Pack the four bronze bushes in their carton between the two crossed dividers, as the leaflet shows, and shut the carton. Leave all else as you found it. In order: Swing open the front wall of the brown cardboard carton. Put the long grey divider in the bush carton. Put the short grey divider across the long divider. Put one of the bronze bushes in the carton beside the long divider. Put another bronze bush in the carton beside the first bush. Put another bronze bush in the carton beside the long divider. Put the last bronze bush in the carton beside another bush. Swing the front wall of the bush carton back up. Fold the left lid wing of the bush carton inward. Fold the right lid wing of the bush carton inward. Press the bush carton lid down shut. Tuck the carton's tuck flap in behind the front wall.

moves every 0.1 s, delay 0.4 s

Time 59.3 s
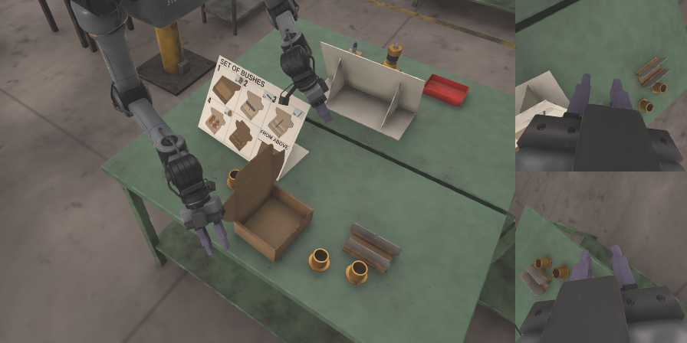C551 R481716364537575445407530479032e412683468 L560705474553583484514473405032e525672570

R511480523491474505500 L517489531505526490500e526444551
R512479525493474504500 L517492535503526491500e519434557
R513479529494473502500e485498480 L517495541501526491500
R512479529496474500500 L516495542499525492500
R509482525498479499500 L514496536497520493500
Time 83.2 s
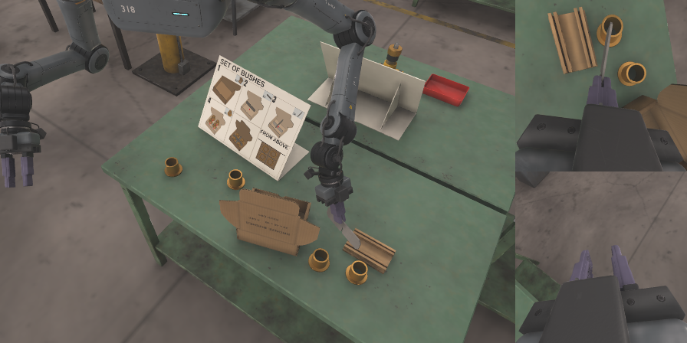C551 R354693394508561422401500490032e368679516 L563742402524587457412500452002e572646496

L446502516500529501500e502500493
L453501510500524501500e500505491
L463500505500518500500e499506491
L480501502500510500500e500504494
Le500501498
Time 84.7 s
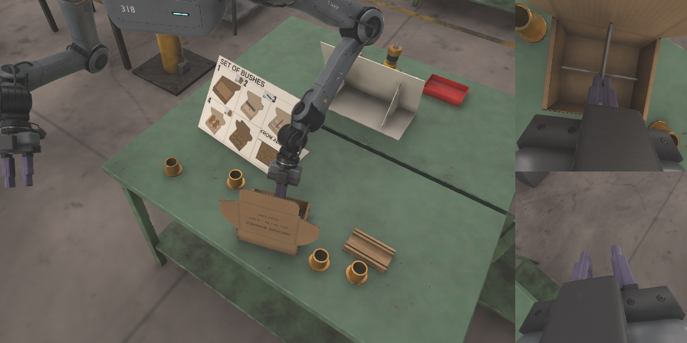C551 R354693394508561421401500490032e368679516 L520748418484587453405499531002e575641496

L500513500
L500513500
L500513500
L500513500
L501512501
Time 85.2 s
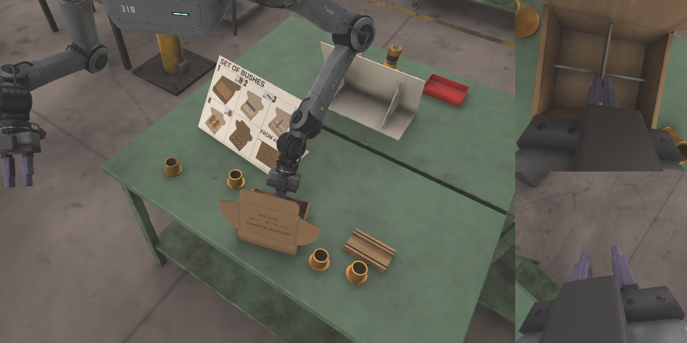C551 R354693394508561421401500490032e368679516 L520756417484587453405499531002e571646496

L500509500
L500504500
L500501500500500500517
L501501501
hold
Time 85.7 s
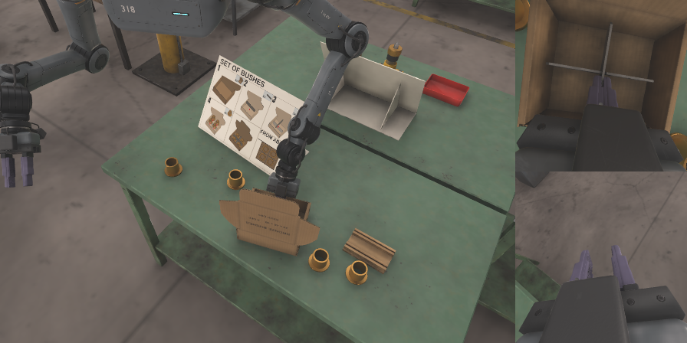C551 R354693394508561421401500490032e368679516 L520763418484587453405499531002e567651496

L500501500
hold
hold
hold
L500491500
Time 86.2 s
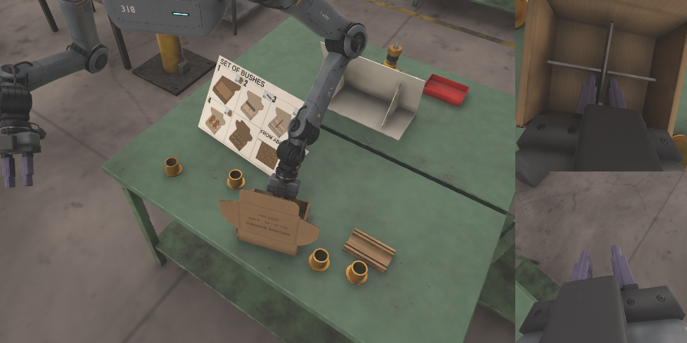C551 R354693394508561422401500490032e368679516 L521763418484587453405499531019e567652496

L500481500
L504474497500502500500
L508470493500504500540
L517473486499509500540
L526481480499515501540
L534487473498519502540
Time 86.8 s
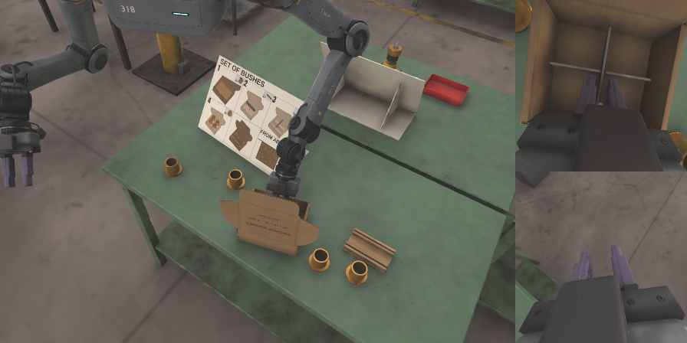C551 R354693394508561421401500490032e368679516 L520759418484587453405499531019e569649496

L539491469498522502540
L541494469499523501540
L541493468498522501528
L540493470498522502500
L538494472499521501500
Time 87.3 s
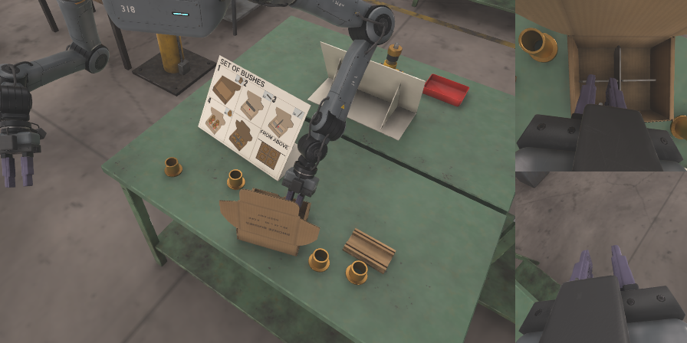C551 R354693394508561421401500490032e368679516 L532747409473585455414499551026e580635486

L532494476499517501500
L525495482499513501500
L514498491500508500500
L504500496
L500501500500500500500
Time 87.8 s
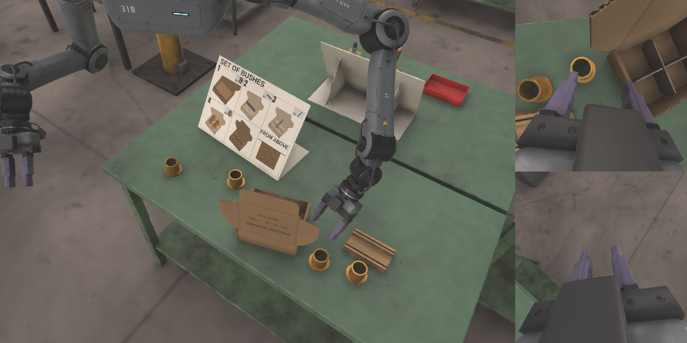C551 R354693394508561421401500490032e368679516 L554743393454583468443500582068e582631468

hold
hold
L493511496
L487523492
L482532488
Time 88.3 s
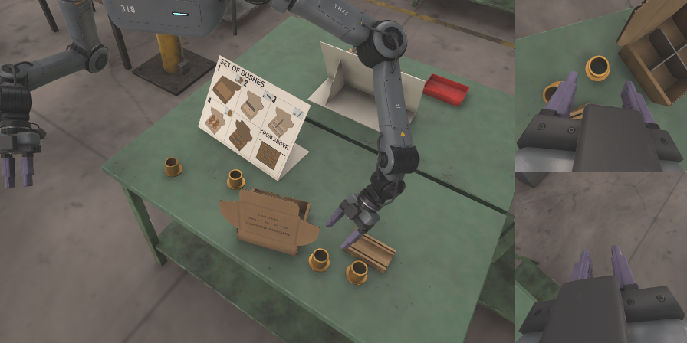C551 R354693394508561421401500490032e368679516 L561742387450582474454500589068e580633460

L482535487500500500493
L483534489
L487531493
L492523496
L496515498
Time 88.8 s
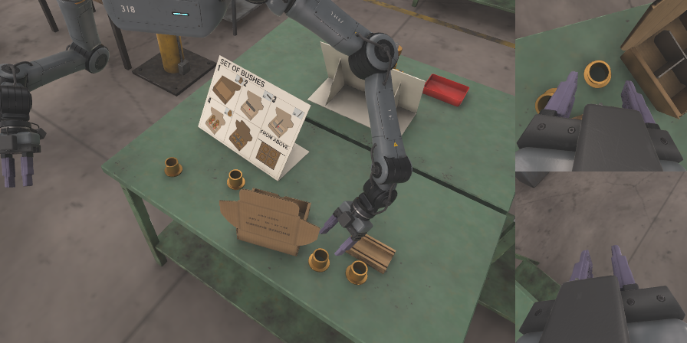C551 R354693394508561421401500490032e368679516 L557751384450582474454500589068e574641456

L499508499
hold
hold
L501500500500500499460
L501500500500500499460
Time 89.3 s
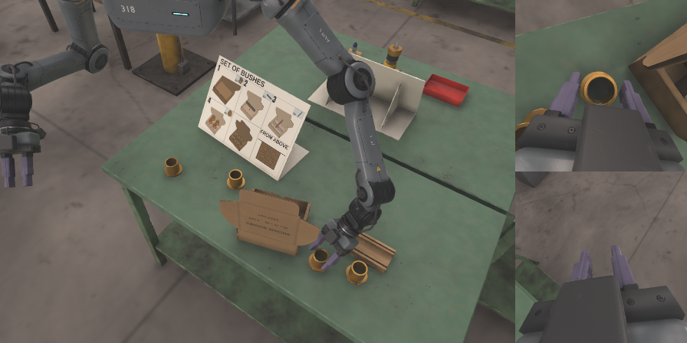C551 R354693394508561421401500490032e368679516 L550765381449582474454500589061e562652446

L500500500500500500460
hold
L499500500500500500460
L500500500500500500490
L500500500500500500490
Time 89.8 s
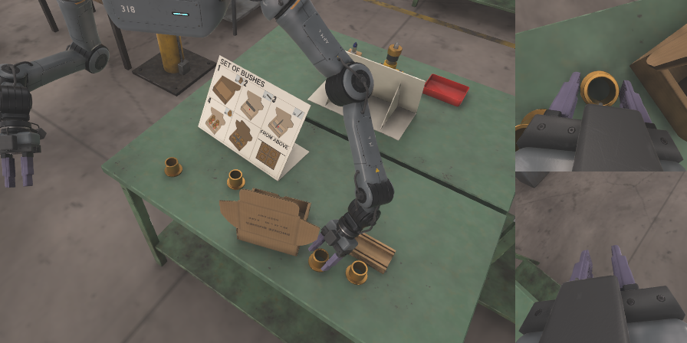C551 R354693394508561421401500490032e368679516 L551766381450583474454500589061e562652446

L500500500500500500490
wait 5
L500489500
L500477500500499500500
L504462501500498500500
L504452504500496501500
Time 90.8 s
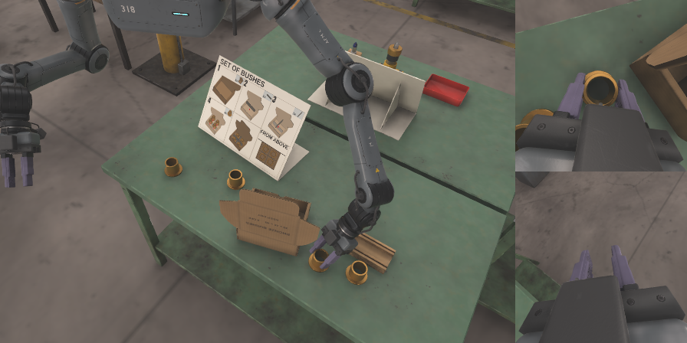C551 R354693394508561421401500490032e368679516 L550766381450582474454500589047e562652446

L503455512500490500500e537457532
L499465521500484500500e535446528
L484479529500478501500e525453522
L470491532499473502500e514470519
L458498529499470502500
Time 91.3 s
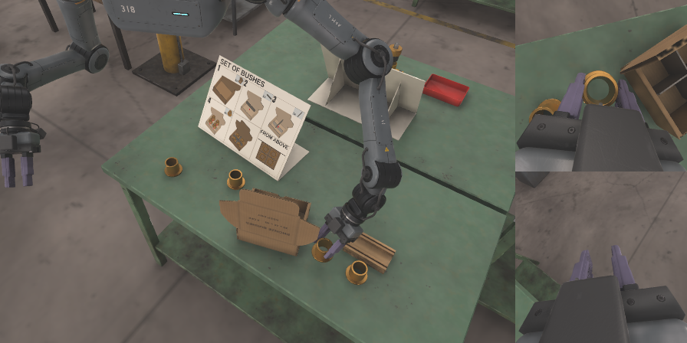C551 R354693394508561421401500490032e368679516 L552749382452583471448500586047e573643457

L454500522500470501500
L458500513500474501500
L466500507500480501500
L481499504500489500500
L493498501
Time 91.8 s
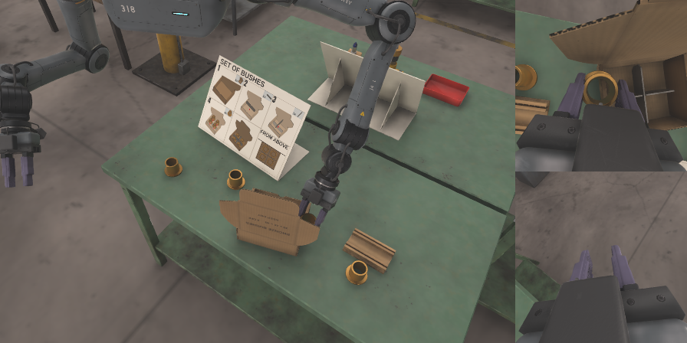C551 R354693394508561422401500490032e368679516 L538741397471583452415500552047e585624470

hold
hold
L500500500
hold
L500502499
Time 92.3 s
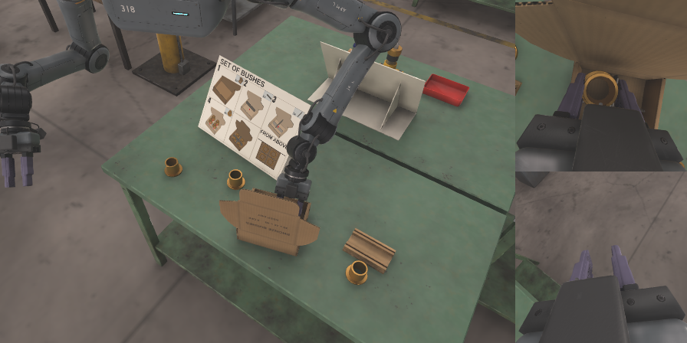C551 R354693394508561421401500490032e368679516 L526741400484583446404500529047e581634477

L500506498499500500500
L499513497
L499522498
L499529498
L500533499
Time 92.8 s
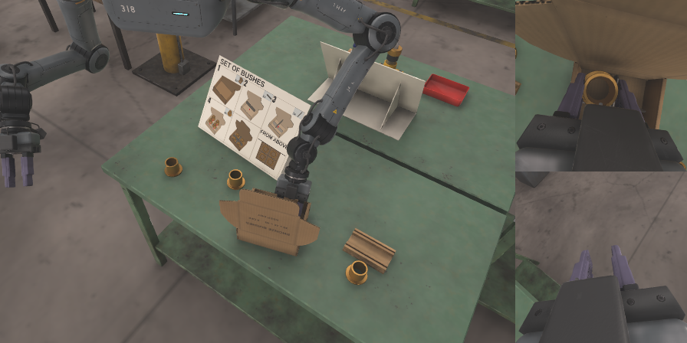C551 R354693394508561422401500490032e369679516 L526742399483583446405500530047e581635478

L500532500
L500527501
L501520501
L501512500
L501506500500500500510
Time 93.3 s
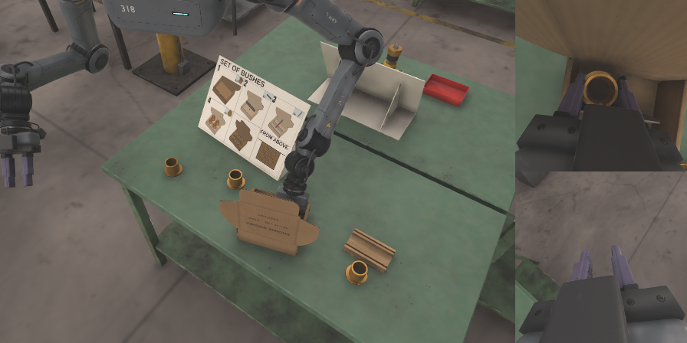C551 R354693394508561422401500490032e369679516 L525757398483582446405500530047e573647480

L500503500500500500507
hold
L500503500
hold
hold
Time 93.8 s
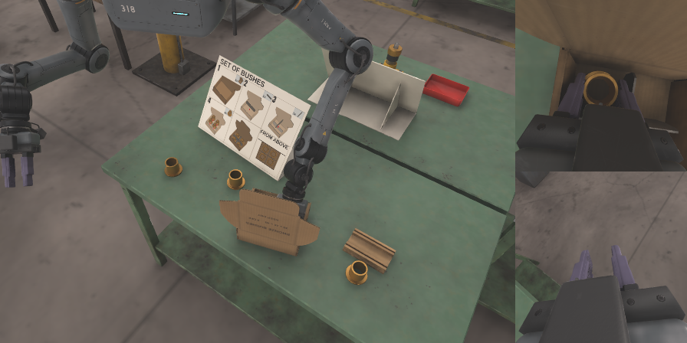C551 R354693394508561421401500490032e369679516 L525765398483582446405500530047e568654480

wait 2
L500491500
L500481500
L501472500
L503467499
L511468497e521470492
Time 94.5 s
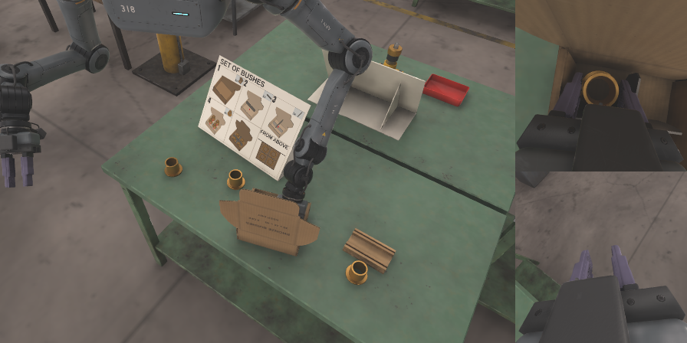C551 R354693394508561421401500490032e369679516 L525766398483582446405500530054e568654480

L522473493500499500514
L535481489
L544489487501498500500
L550494485501497500500
L551495485501498500500
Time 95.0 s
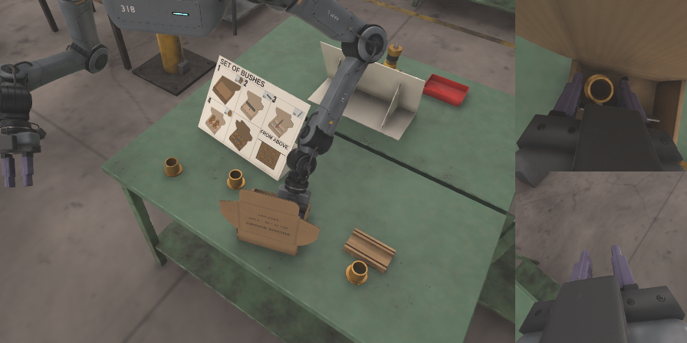C551 R354693394508561422401500490032e368679516 L527751398483582446404500530054e576643479

L552495485501498500500
L552495484501497500500
L551496486
L548496486501498499500
L541496488501498499500
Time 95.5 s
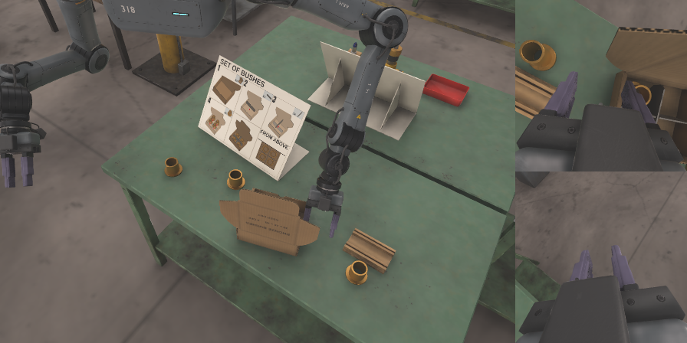C551 R354693394508561421401500490032e368679516 L551745391485583446403500526068e583629473

L530497491
L516499496500499500500
L505500499
hold
hold
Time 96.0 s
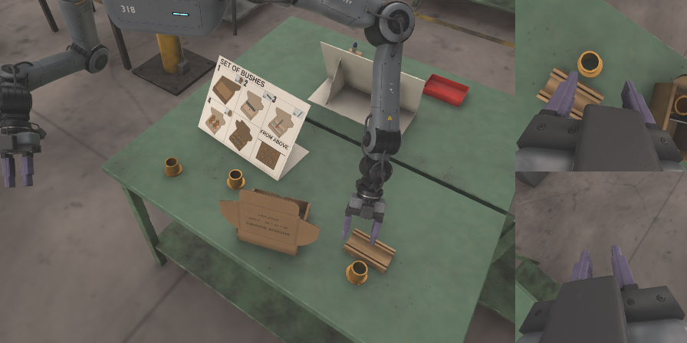C551 R354693394508561421401500490032e368679516 L578742384488584447402500522068e584625469

L499511493500500499500
L497523486
L493532481
L494536479500500500493
L495535481
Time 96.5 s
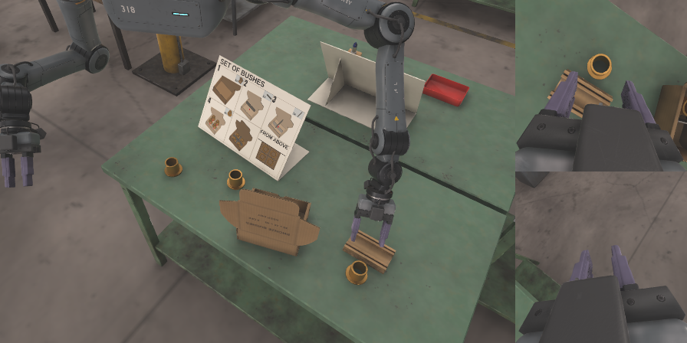C551 R354693394508561421401500490032e368679516 L583742383488584447402500521068e584626469

L496530486
L498522492
L499515496
L500508499
hold
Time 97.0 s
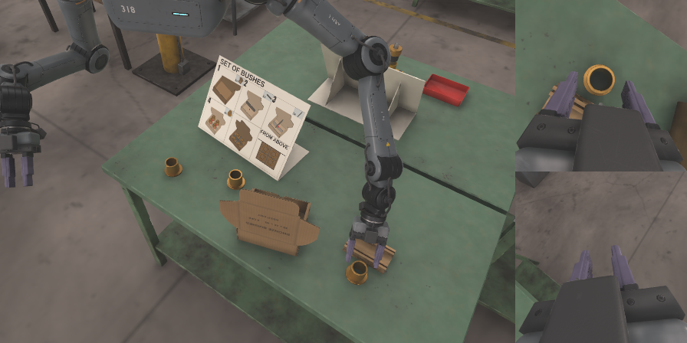C551 R354693394508561421401500490032e368679516 L580759373488584447402500521068e572647461

hold
L500500500500500500460
L500500500500500500460
L500500500500500500460
L500500500500500500490
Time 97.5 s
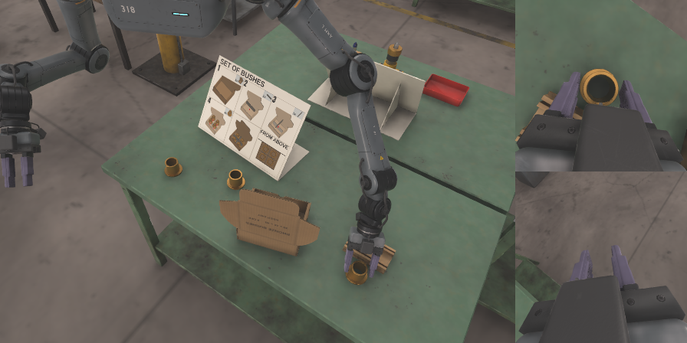C551 R354693394508561421401500490032e368679516 L580766370489584447402500521061e566653456

L500500500500500500490
L500500500500500500490
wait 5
L501490500500499500500
L501478500
L501464501500500500500
L497455504e530463517
L488459512e528460517
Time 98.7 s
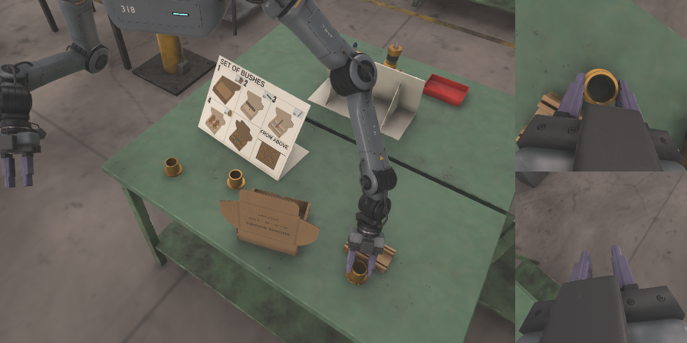C551 R354693394508561421401500490032e368679516 L580766371489584447402500521047e566653456

L478470521500501500500e522463516
L467482532500502501500e517468515
L461490538500503501500e513472512
L459495540500503500500e509478508
L458496540499503500500e506484506
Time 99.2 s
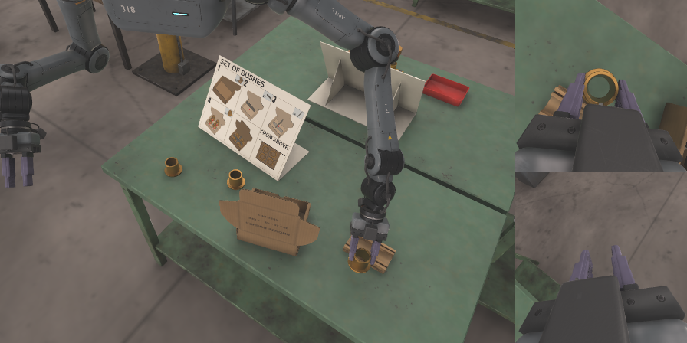C551 R354693393508561421401500490032e368679516 L578748373490584447402501520047e579637465

L458497541499503501500
L459498543500502501500
L461499542500502500500
L462500539500503500500
L468500534
